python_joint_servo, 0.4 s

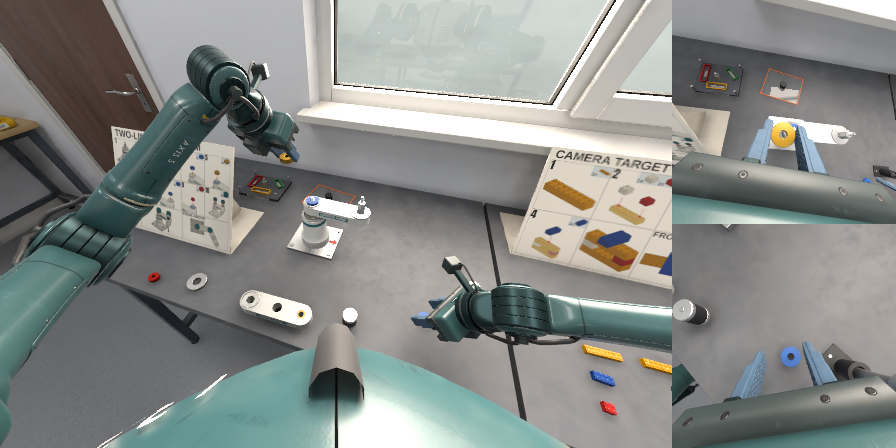R joints 61 71 -100 135 -146 49 44, 340 -199 47, 39 28 -88, 61 -79 2, 51. L joints 66 26 -43 97 -129 95 26, 582 108 296, 53 -23 -81, -40 -92 0, 31. Torso joints 402. Base. Head 0 45. Camera 111 0 552, 71 0 -71, 0 -100 0
right.servo_j([1.062, 1.245, -1.750, 2.359, -2.548, 0.860, 0.762])
right.gripper.move(0.051)
left.servo_j([1.154, 0.446, -0.756, 1.698, -2.256, 1.649, 0.449])
left.gripper.move(0.031)
torso.move(0.402)
base.move(0.000, 0.000, 0.000)
head.move(0.001, 0.787)

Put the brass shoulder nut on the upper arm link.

left.servo_j([1.095, 0.439, -0.794, 1.751, -2.242, 1.597, 0.403])
left.gripper.move(0.021)
